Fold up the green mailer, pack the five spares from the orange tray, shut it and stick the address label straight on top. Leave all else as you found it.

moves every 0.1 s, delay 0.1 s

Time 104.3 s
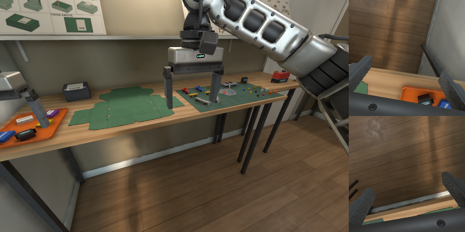C529 R515538331500600500405500467110e578515315 L408549316500600500405500468110e391525253 E482530

hold
R500498500 L500498500
R500492500e500492500 L500492500e500492500
R500484500e500483500 L500484500e500483500
R500477500e500478500 L500477500e500478500
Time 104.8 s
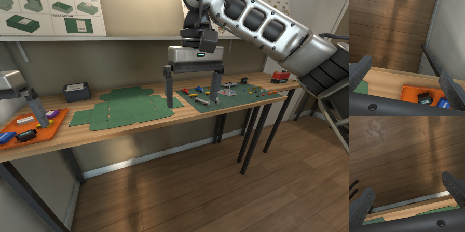C530 R515537331500600500405500467110e578515315 L408549316500600500405500468110e391525253 E482530

R500473500e499476500 L500473500e501476501
R500475500e499476500 L500475500e501476501
R500478500e500478500 L500478500e500478500
R500478500e500478500 L500478500e500479500
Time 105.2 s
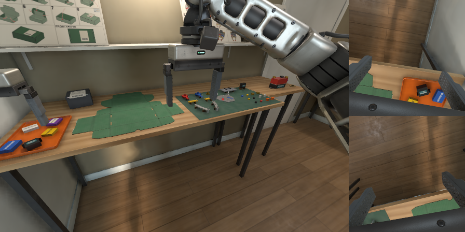C529 R515536331500600500405500467110e577515315 L408548316500600500405500467110e391525254 E482530

R500478500e500478500 L500478500e500478500
R500479500e500479500 L500479500e500478500
R500483500e501481500 L500483500e499481499
R500489500e502485500 L500489500e498486499
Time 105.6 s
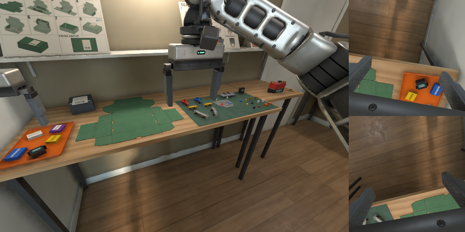C529 R515537331500600500405500467110e577514315 L408548316500600500405500468110e391524254 E482530

hold
hold
hold
hold
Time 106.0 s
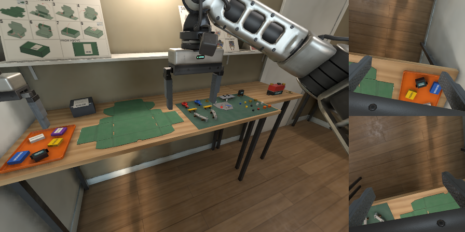C530 R515538331500600500405500467110e578515315 L408549316500600500405500467110e391525253 E482530

hold
B501500498
B506500490
B514500478
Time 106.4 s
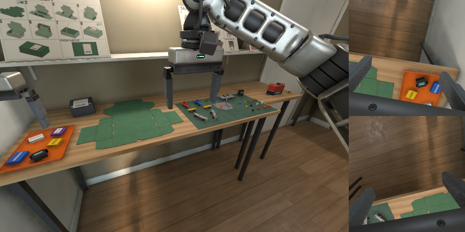C529 R515538331500600500405500467110e578515316 L408549316500600500405500468110e391525253 E482530

B522499464
L501501502 B530499452
B536498443
R501500501 B540498435
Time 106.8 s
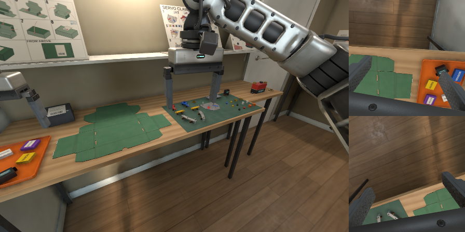C529 R515538331500600500405500467110e576515315 L408549316500600500405500468110e391525249 E482530

L500500501 B543497429
B545497426
R501500500 B546497426
B545497427
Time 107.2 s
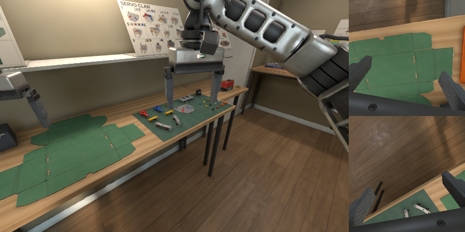C529 R515538331500600500405500467110e576515315 L408549316500600500405500468110e391525248 E482530

B542497431
B537497438
R500500499 B532498447
B526499458
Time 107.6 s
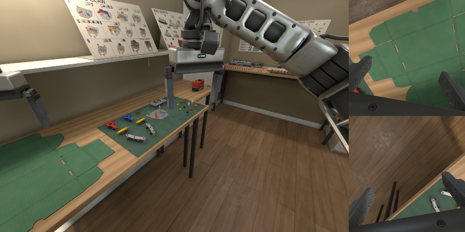C530 R515538331500600500405500467110e577515315 L408549316500600500405500468110e391525250 E482530

B519500469
R499500499 B511500482
R499499499 L499499498 B504500496
B501500509
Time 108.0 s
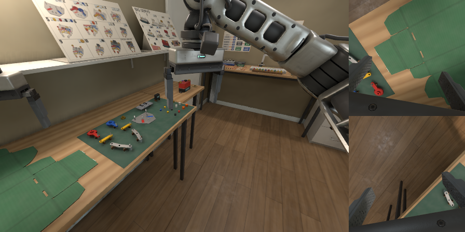C530 R515538331500600500405500467110e578515315 L408549316500600500405500468110e391525253 E482530

R499499500 B503500520
B507500530
R499501501 L499501500 B511500540
B513501550
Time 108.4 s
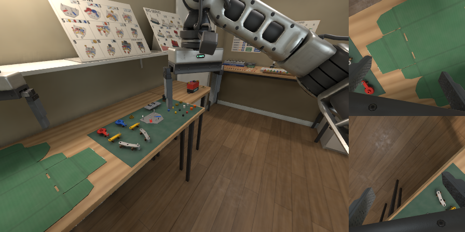C529 R515538331500600500405500467110e577515316 L408549316500600500405500468110e390525253 E482530

R499500500 B515501558
B516501565
R499500500 L500500500 B517501571
B518501575
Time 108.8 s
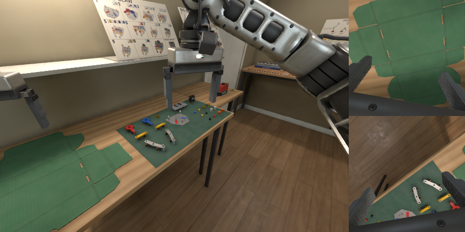C530 R514538331500600500405500467110e577515315 L408549316500600500405500467110e390525253 E482530

L499500499 B519501577
B519501577
B519502577
B518502574
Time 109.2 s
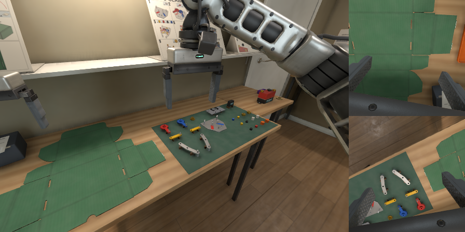C530 R514538331500600500405500467110e580515312 L408549316500600500405500467110e392525255 E482530

B517501570
B515501564
B514501557
L500500500 B512500549
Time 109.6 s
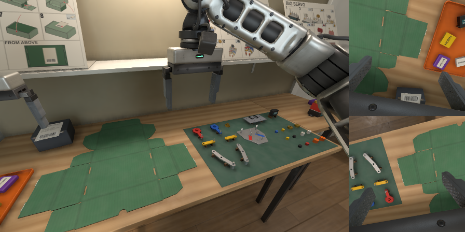C530 R514538331500600500405500467110e580515313 L408549316500600500405500468110e391525255 E482530

B509500540
B507500529
R501500499 L501500500 B504500518
R501500500 L501500501
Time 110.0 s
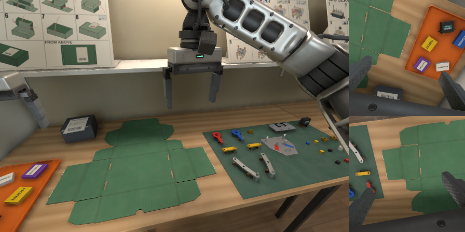C529 R514538331500600500405500467110e578515315 L408549316500600500405500468110e391525254 E482530

R502500500 L502499501
hold
hold
hold
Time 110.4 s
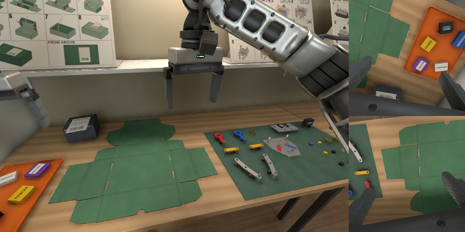C529 R515538331500600500405500467110e578515315 L408549316500600500405500468110e391525253 E482530

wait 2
E509506
E532522
E563543
E587559
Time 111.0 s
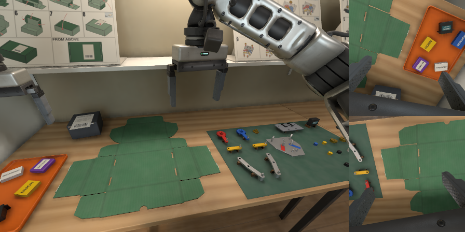C531 R519537330500600500404500471110e581514313 L412548320500600500404500471110e392524258 E484532

E593563
E576551
hold
hold
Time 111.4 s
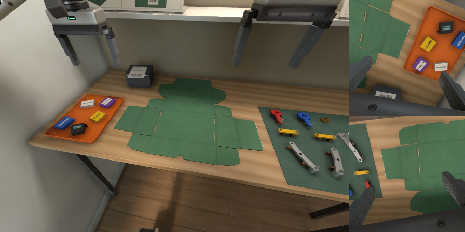C545 R555532321500600500400500508110e607509282 L451543350500600500400500508110e411519299 E505546

hold
hold
hold
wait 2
R508521512502501499478e506499493 L510517509502502499478e502499501
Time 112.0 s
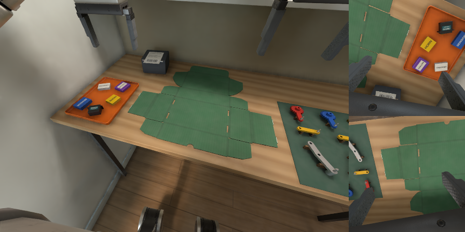C548 R562531318500600500401500515110e610508275 L460542354500600500401500515110e416518306 E509549

R516542524505503499460e511499488 L520534518505503499460e505499502
R521550529506504499470e511508491 L523540521505503499460e508505505
R520550529506504499474e508517497 L523539521505503499470e511512507
R519550529506503499500 L523540521506504498500
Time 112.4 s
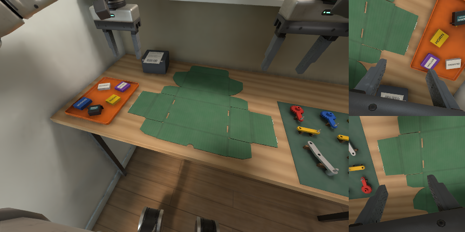C548 R567545326501600505402501518066e614509272 L467553360501600505402500518066e418519307 E509549

R520550529506503499478 L523540521506504498478
R520550528506504499500 L523539521506503499500
R519550528506504499478 L523540521506503499478
R520550529506504499500 L523540520506504498500
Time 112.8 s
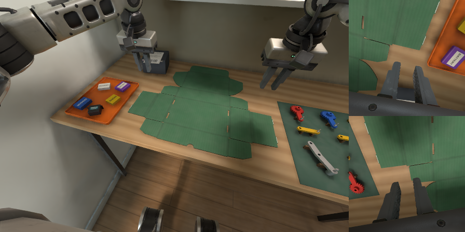C548 R575567338503599513403500523022e616518273 L477571369503599513403500523022e425526311 E509549

R518547527506503498500 L521537519505504498500
R511529517 L513523512504502499500
R504510506
L500499500
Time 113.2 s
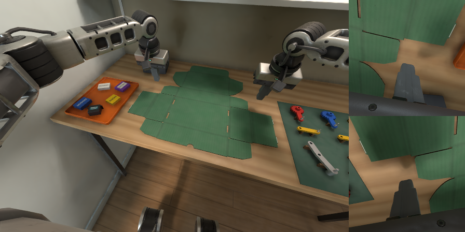C548 R582585348506598519404500527000e614527275 L485585377506598519404500528000e432533313 E509549

L500499500500500500500
hold
R499502500 L501503500
R498516501 L502516499e501504500
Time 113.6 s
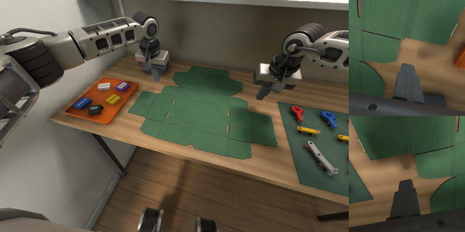C548 R582585349506598520404500527000e614527275 L485585377506598520404500528000e433534313 E509549

R497530502 L504530499
R498530501 L504530499
R498521500 L502521499
R499510500 L500510499
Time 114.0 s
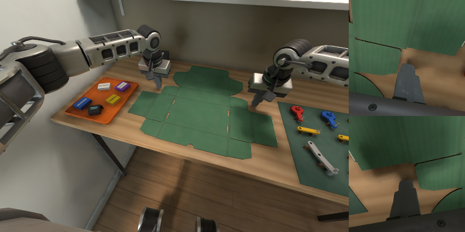C548 R581596349506598520404500527000e613532276 L486596376506598520404500528000e434538313 E509549

L500505500
hold
hold
R497503500 L503503499
R495501501 L506501498
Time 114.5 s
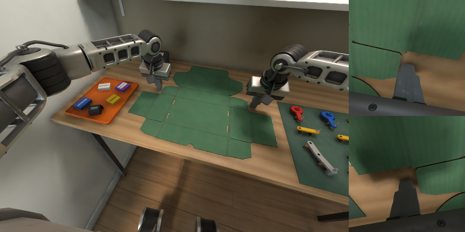C548 R582597349506598520404500528000e613532276 L486597377506598521404500528000e434538313 E509549

R493501501 L508501497
R493500502500500501500 L507500497
R496496501 L505496498
R497490501e500492500 L504490499e501499500
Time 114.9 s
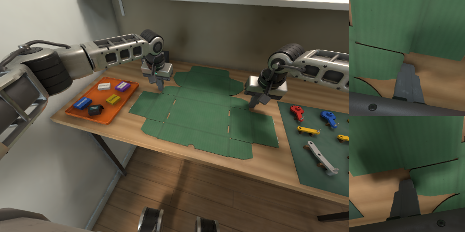C548 R580596349507598520404501528000e612532277 L488596376505598520404499527000e435538313 E509549

R495484501 L505484498e499491500
R493481502 L506481498
R490479503 L510479497
R487478504 L514478496
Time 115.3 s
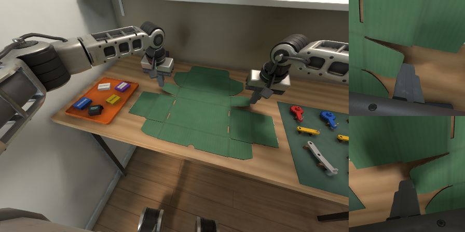C548 R579590350507598520404501528000e612529277 L489590376505598520404499527000e435535314 E509549

R481478506 L520478494
R476481507 L524481493
R470489509 L529490491
R468500510 L532500490
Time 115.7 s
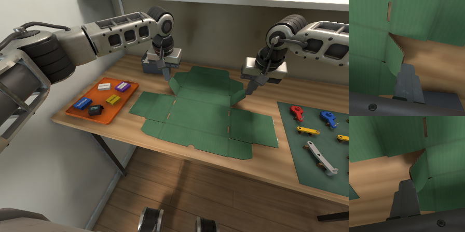C548 R569581353506598520404500528000e606525283 L499581373506598520404500528000e441531315 E509549

R470511510 L531511491
R474517508 L526518493
R479521506 L521522494
R483523505 L517523495e512507499
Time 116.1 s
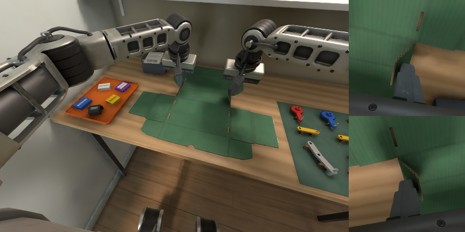C548 R558586356506598520404500528000e600526287 L510587370506598520404500528000e448533315 E509549

R489524504 L512523496
R493522503 L507522498
R497514501 L504514499
R500503500 L500503500
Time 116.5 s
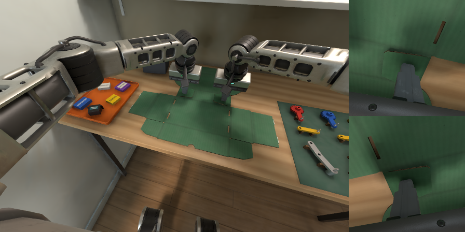C548 R554595357506598520404500528000e595531291 L514595369506598521404500527000e453537315 E509549

R505491498 L495491502
R512477496 L488478504
R521474494 L479474506
R525483491 L474482507
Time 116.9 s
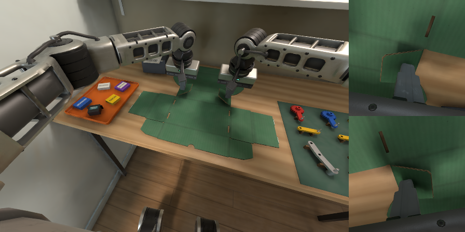C548 R557588356506598520404500528000e597529289 L511589369506598520404500528000e451535315 E509549

R525494488 L473493504
R520499483 L474500497
R513503469 L472504481e463499495
R507506455e528498474 L469505466
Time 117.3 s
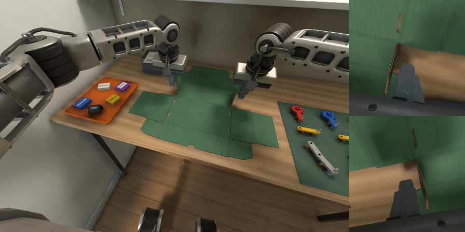C548 R567586347506598520404500528000e610527279 L497587367506598520404500528000e435533314 E509549

R503507445e528497470 L467506455
R500507440 L467507450
R499508438 L466508448
R499506438 L466506448
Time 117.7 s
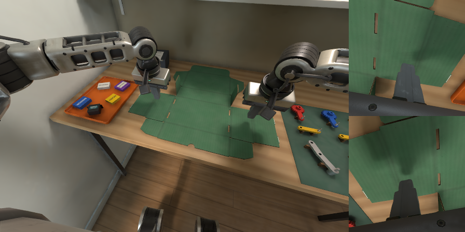C548 R568588325506598521404500528000e619526269 L485588349506598521404500528000e419534308 E509549

R500507438 L466508448
R499507443 L469507452
R499505464 L481505469e479498482
R500502487
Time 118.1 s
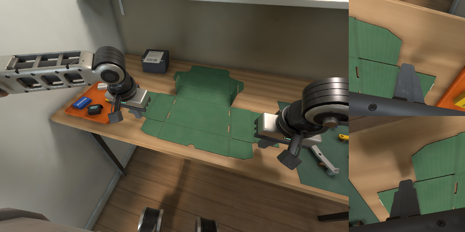C548 R568591300506598521404500528000e628528256 L471591328506598521404500528000e401535297 E509549

L499501500
hold
R500501501 L501501500
R499509501 L504509499
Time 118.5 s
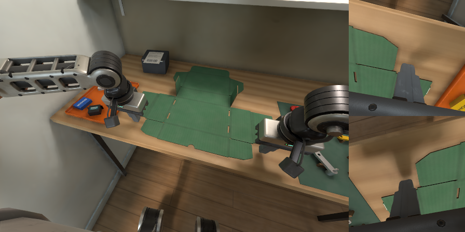C548 R568592299506598520404500528000e628528254 L471592327506598520404500528000e399535295 E509549

R498517500 L507516497
R496512501 L508512497
R494504501 L507504498
R494501502 L505501499
